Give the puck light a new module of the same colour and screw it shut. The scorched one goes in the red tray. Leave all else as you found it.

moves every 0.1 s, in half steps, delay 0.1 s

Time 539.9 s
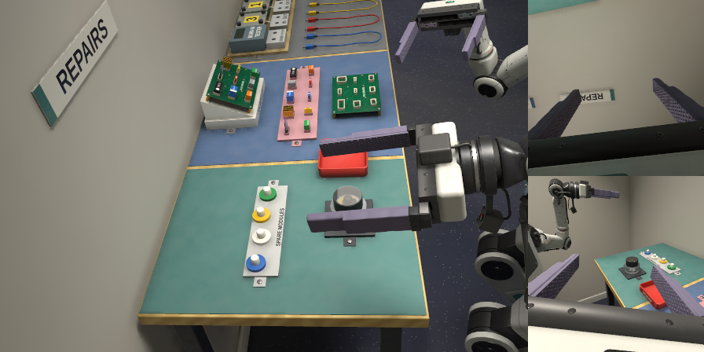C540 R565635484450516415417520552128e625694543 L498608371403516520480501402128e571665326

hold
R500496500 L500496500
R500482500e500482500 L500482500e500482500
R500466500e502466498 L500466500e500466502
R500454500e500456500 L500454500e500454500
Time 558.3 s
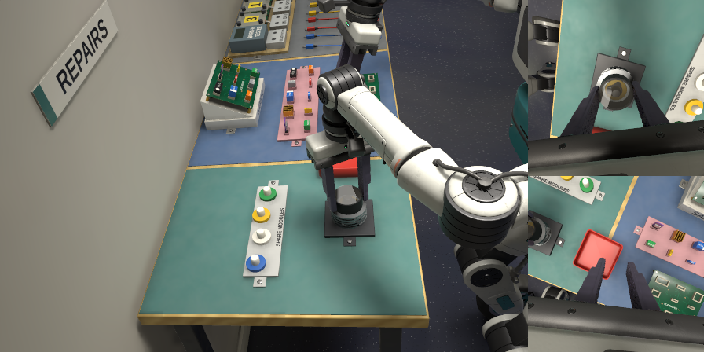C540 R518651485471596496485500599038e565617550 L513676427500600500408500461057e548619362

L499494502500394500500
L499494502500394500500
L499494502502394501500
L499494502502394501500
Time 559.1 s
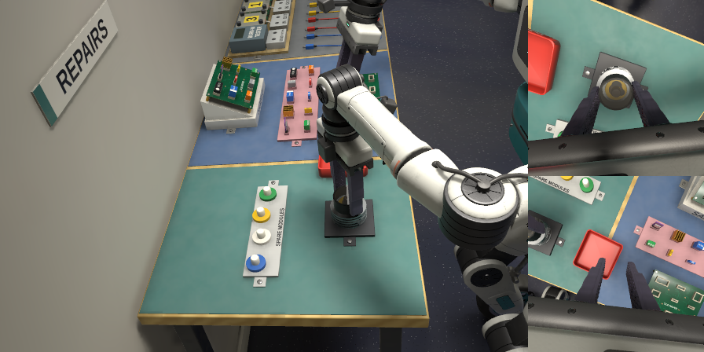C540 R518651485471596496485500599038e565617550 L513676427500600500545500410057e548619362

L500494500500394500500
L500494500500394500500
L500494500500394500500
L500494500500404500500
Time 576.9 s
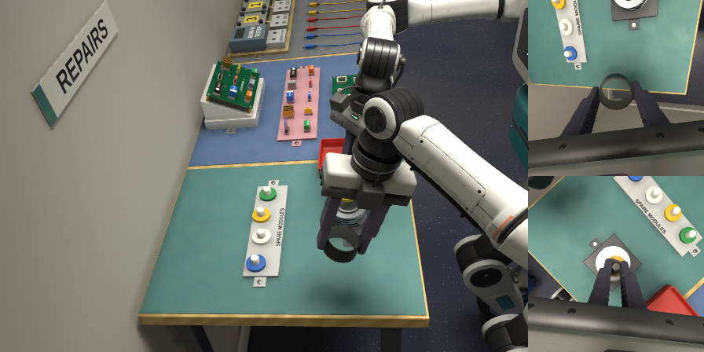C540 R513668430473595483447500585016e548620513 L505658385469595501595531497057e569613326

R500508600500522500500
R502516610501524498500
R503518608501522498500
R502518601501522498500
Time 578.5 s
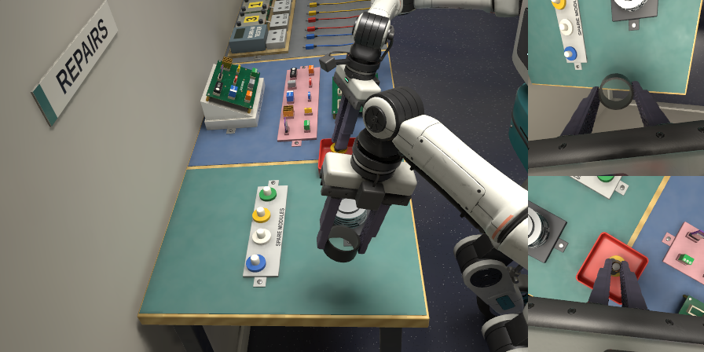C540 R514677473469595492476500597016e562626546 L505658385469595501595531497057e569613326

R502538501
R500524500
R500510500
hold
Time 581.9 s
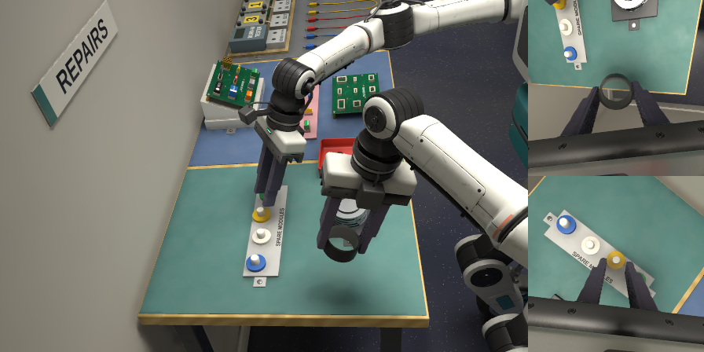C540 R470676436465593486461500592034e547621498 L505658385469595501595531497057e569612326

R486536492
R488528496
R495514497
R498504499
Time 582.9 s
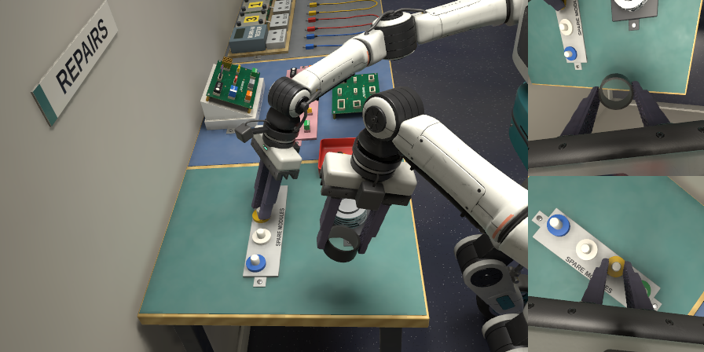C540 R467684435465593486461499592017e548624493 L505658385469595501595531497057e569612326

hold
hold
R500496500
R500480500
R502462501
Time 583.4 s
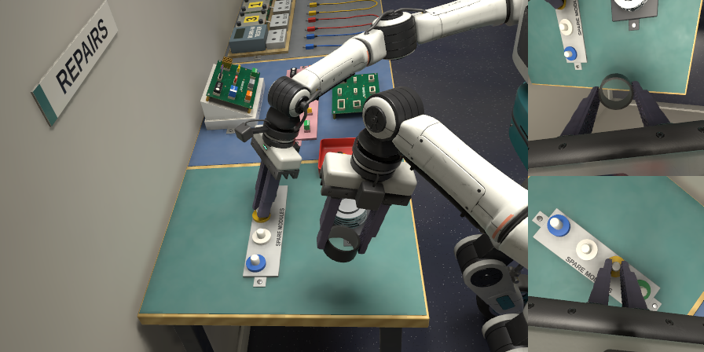C540 R467683435465593486461499592016e548624493 L505658385469595501595531497057e569612326

R509440500
R522428496
R556444489500494500500
R588468484499488497500
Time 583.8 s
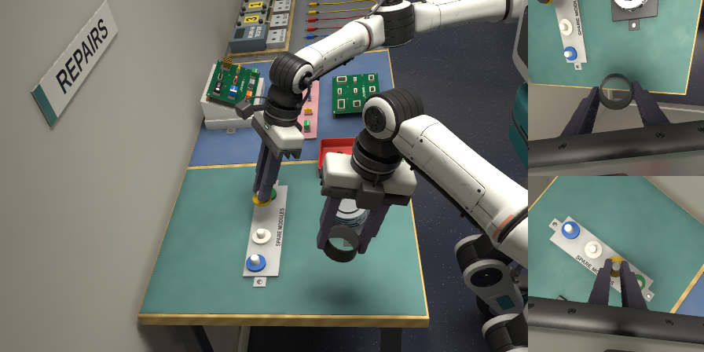C540 R471670434465592485461499592016e547619495 L505658385469595501595531497057e569612326

R604486484499486497500
R610494482501488498500
R611500480501488498500
R608502481499486497500
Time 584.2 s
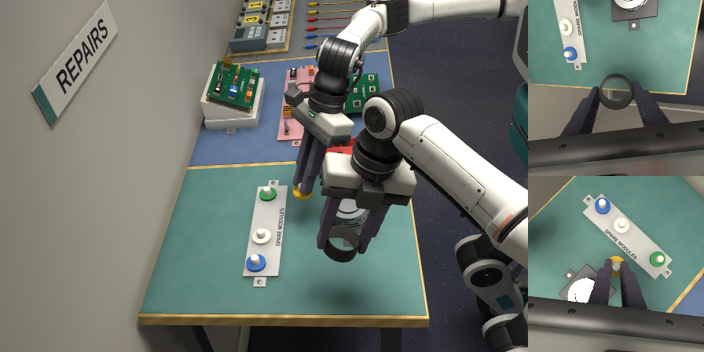C540 R494666430465592482452499588016e548619508 L505658385469595501595531497057e569612326

R590508485500488496500
R566516488502492496500
R539528491501496498500
R515534497
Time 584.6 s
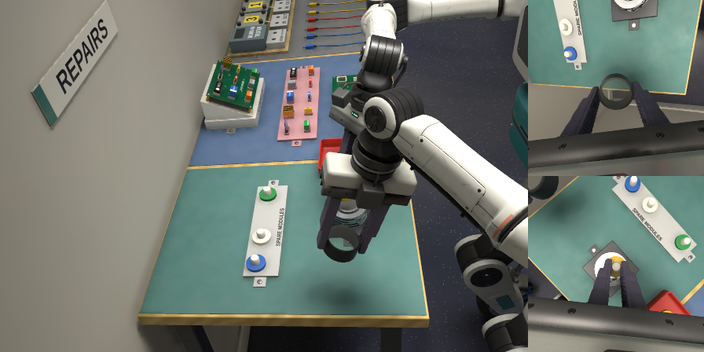C540 R512668427468593480445499584016e548620513 L505658385469595501595531497057e569612326

R504522500
R500506500
hold
hold
R500504500
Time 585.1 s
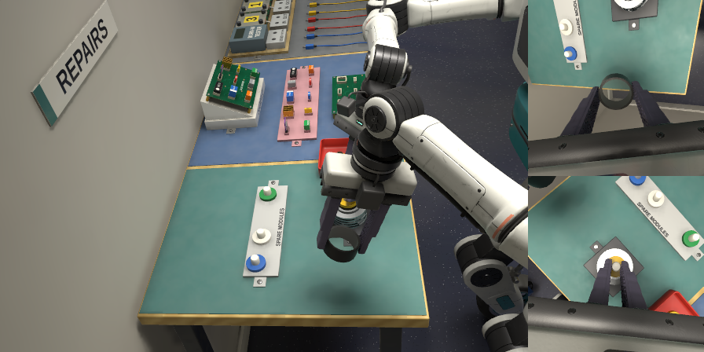C540 R513672427468593480445500584016e548623513 L505658385469595501595531497057e569612326

R500506500
R500508500
R500510500
R500510500
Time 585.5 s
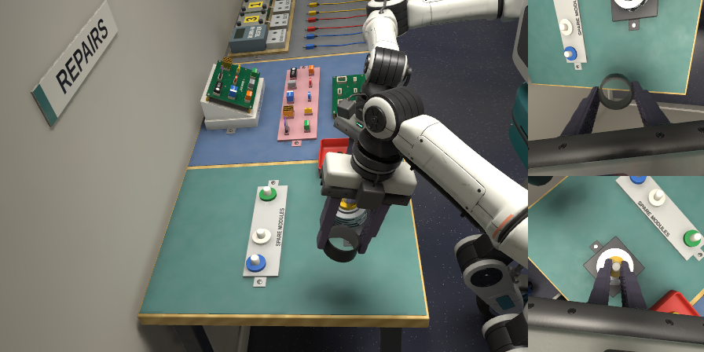C540 R513674427468593480445500584016e548623513 L505658385469595501595531497057e569612326

R500508500
hold
hold
R500502500500500500522
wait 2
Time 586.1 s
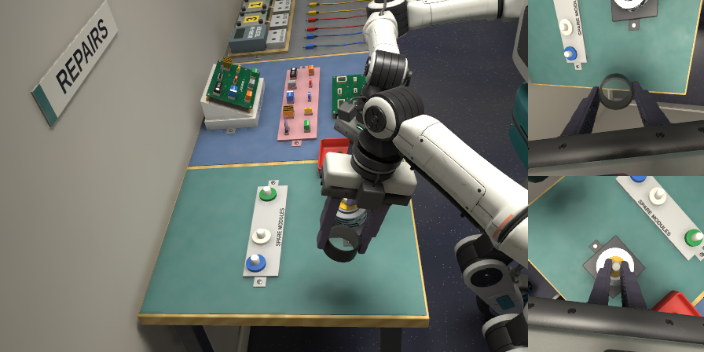C540 R513675427468593480445499584016e548624513 L505658385469595501595531497057e569612326

hold
hold
hold
R500496500 L501500503
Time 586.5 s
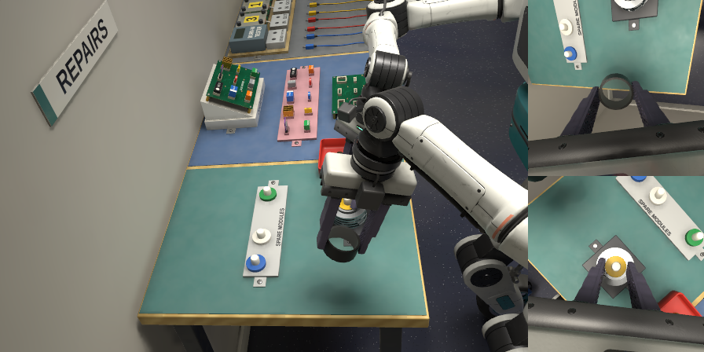C540 R513675427468593480445500584038e548624514 L505658385469595501595531497057e569612326

R500482500 L502502517502498496500
R503464504 L507504538502496492500
R509452525499504497500 L511506563500492487500
R517448552500510496500 L515508586501488482500
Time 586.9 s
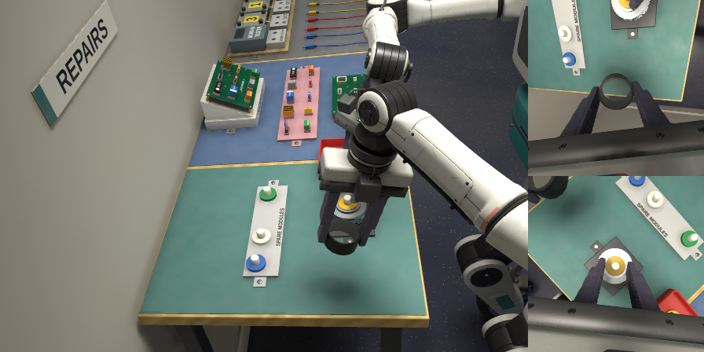C540 R513670428468593480446500584038e548622514 L506659391473596501596527500057e566612328

R528462579503514495500 L519510599502488479500
R535480594504516493500 L522510603502488479500
R536490601504518493500 L520510602502486480500
R537492604504520493500 L517512598502486480500
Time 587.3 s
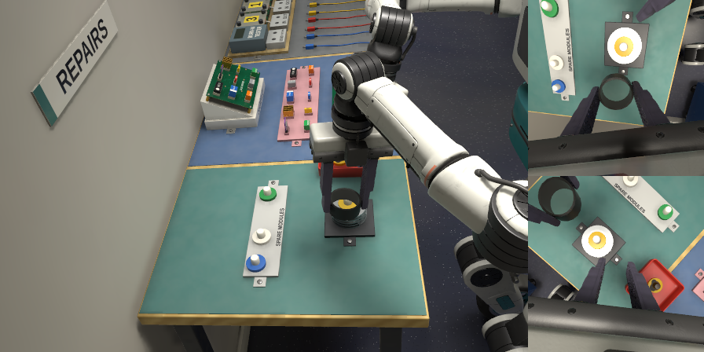C540 R520662446470594484455501589038e551619526 L510661413489599500599511510057e554611346

R537492600504520493500 L515524574501490485500
R533492591504518493500 L509536546500494491500
R526494569503512495500 L502544522
R518496546502508496500 L501546507
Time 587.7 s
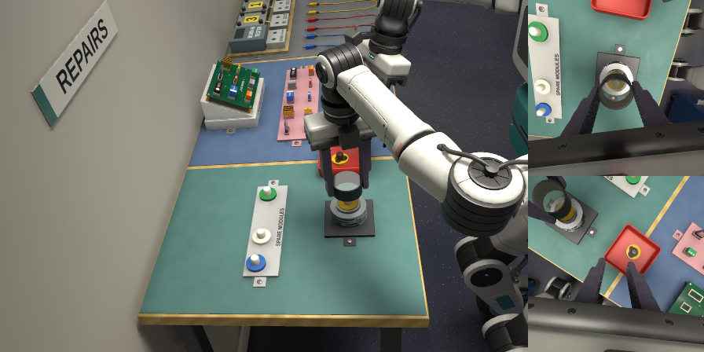C540 R527660467472595490468500595038e559618542 L513667427500600500599501517057e548613362

R508498523 L502538501
R502500505501502498500 L499524497
R500500500 L498516499501500498500
L500514500
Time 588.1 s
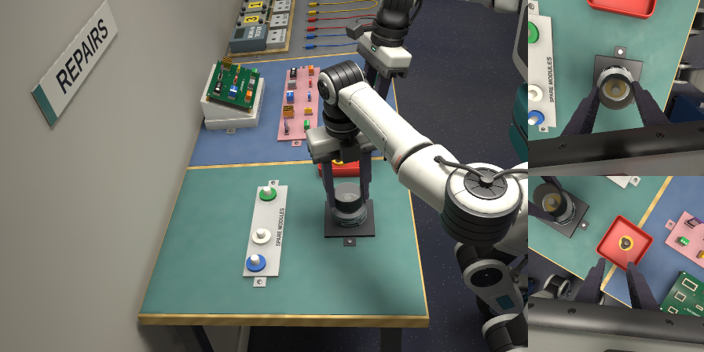C540 R529660471473596491471500596038e562618547 L513675427499600500599501517057e548617361

L500508500
hold
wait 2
L500504500500546500500
L500504500500592500500
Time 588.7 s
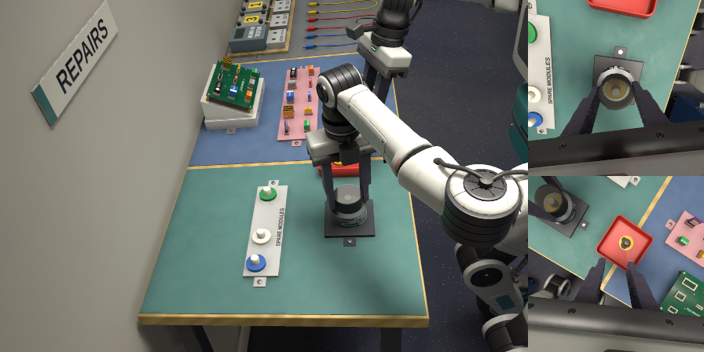C540 R529660471473596492471500596038e562618547 L513676427500600500599500517057e548618362

L500504500500606500500
L500504500500608500500
L500504500500608500500
L500504500500608500500
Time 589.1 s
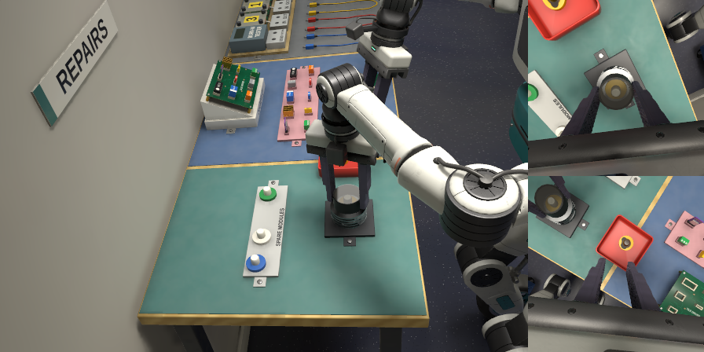C540 R529660471473596492471500596038e562618547 L513676427500600500584500445057e548618362

L500504500500608500500
L500504500500608500500
L500504500500608500500
L500504500500608500500
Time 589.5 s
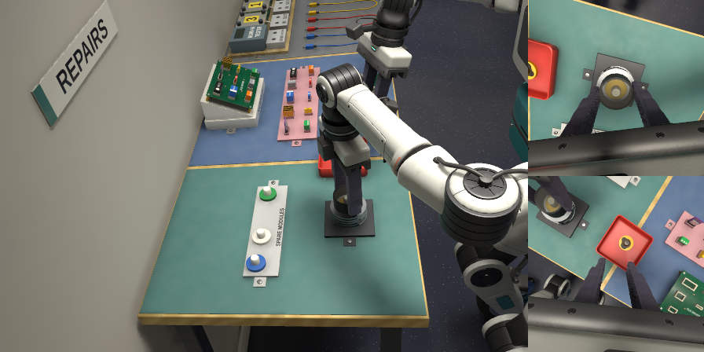C540 R529660471473596492471500596038e562618547 L513676427500600500517500401057e548617362

L500504500500608500500
L500504500500610500500
L500504500500610500500
L500504500500608500500
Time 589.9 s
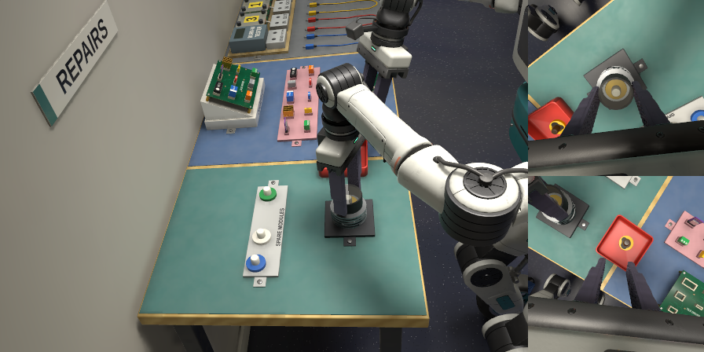C540 R529660471473596492471500596038e562618547 L513676427500600500439500421057e548617362

L500504500500608500500
L500504500500608500500
L500504500500608500500
L500504500500608500500
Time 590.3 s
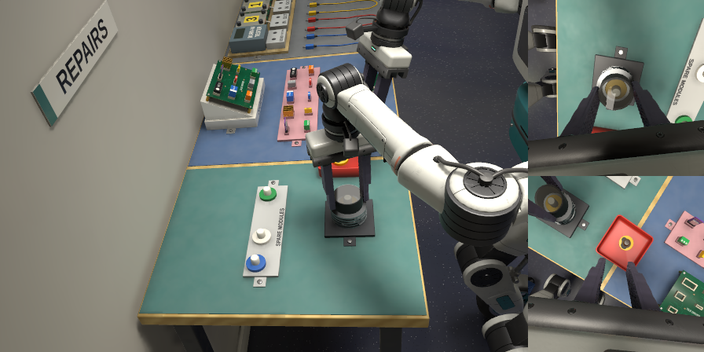C540 R529660471473596492471500596038e562618547 L513676427500600500400500491057e548617362

L500504500500608500500
L500504500500608500500
L500504500500608500500
L500504500500610500500
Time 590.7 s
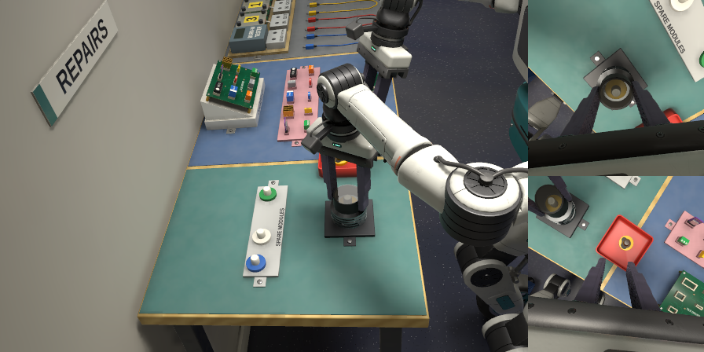C540 R529660471473596492471500596038e562618547 L513676427500600500425500567057e548617361

L500504500500610500500
L500504500500608500500
L500504500500608500500
L500504500500608500500
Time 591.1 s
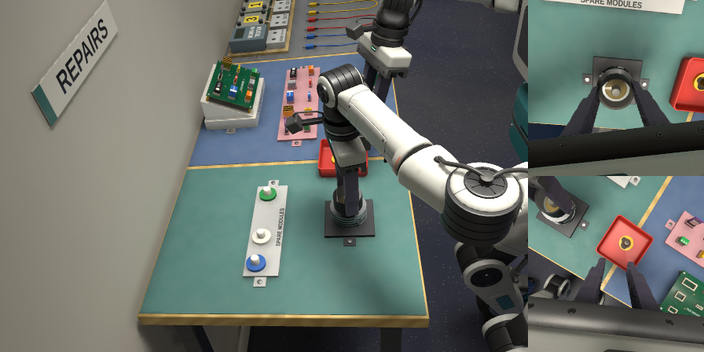C540 R529660471473596492471500596038e562618547 L513676427500600500499500600057e548617361

L500504500500608500500
L500504500500600500500
L500504500500562500500
L500504500500522500500
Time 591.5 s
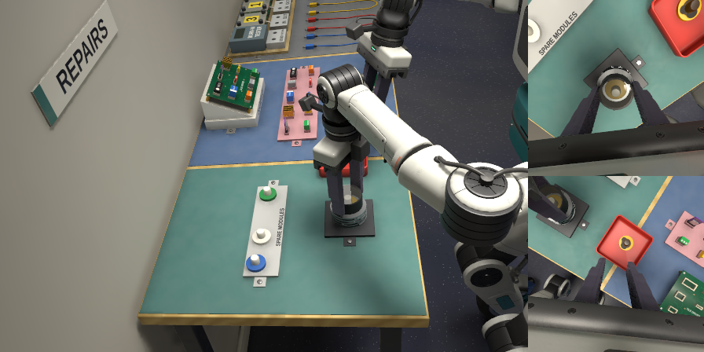C540 R529660471473596492471500596038e562618547 L513676427500600500571500571057e548617361

hold
hold
L500500500
hold
hold
hold
L500500500500500500511
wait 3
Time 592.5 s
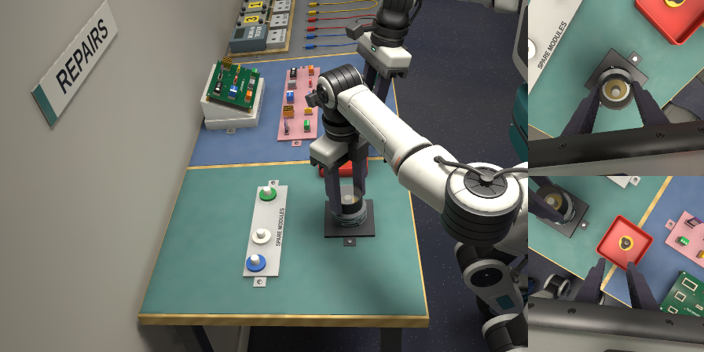C540 R529660471473596492471500596038e562618547 L513676427500600500577500564057e548617361

hold
hold
L500500500500484500500
L500502500500442500500
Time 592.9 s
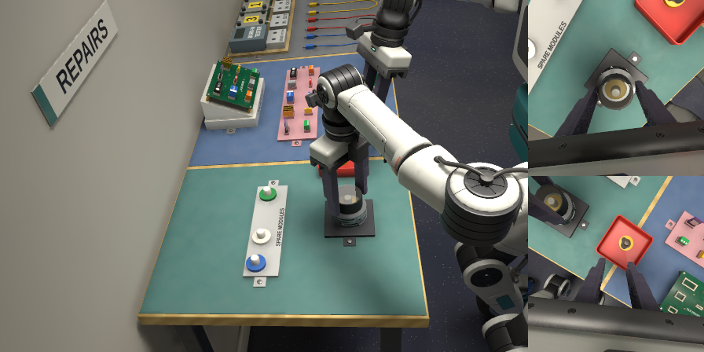C540 R529660471473596492471500596038e562618547 L513676427500600500577500564068e548617361

L500502500500408500500
L500502500500396500500
L500500500500394500500
L500498500500394500500
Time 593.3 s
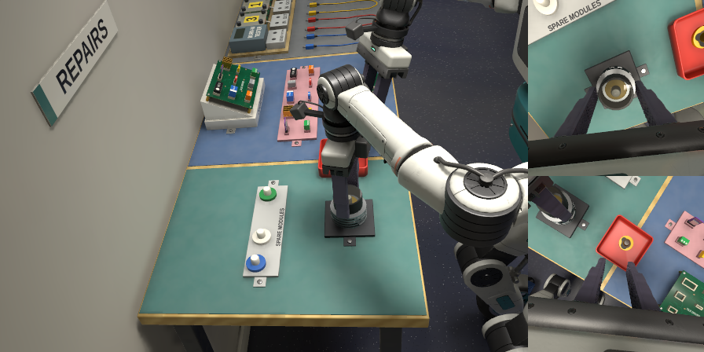C540 R529660471473596492471500596038e562618547 L513676427500600500527500596068e548617361

L500498500500392500500
L500498500500392500500
L500500500500394500500
L500500500500394500500
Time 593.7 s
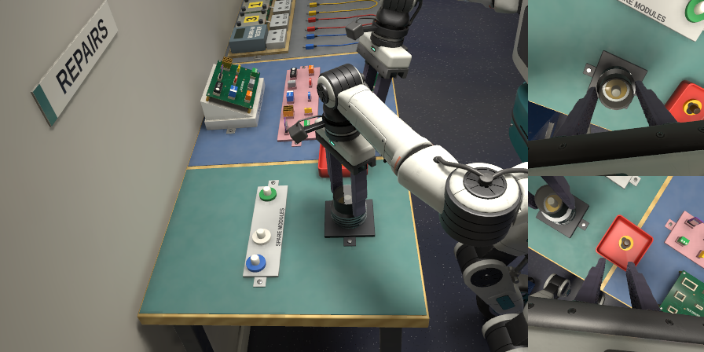C540 R529660471473596492471500596038e562618547 L513676427500600500447500585068e548617362

L500500500500394500500
L500500500502394501500
L500500500502394501500
L500500500500394500500
